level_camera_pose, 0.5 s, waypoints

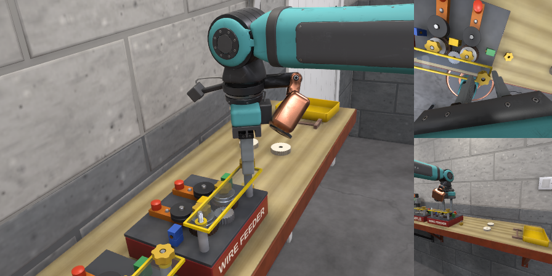R 43 343 625, 0 100 1, 4 -1 100, 40. Camera 1350, -4 42 91, 100 9 0
R511586406500600501504499600040

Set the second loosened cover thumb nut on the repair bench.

R511586406500600501538499593000
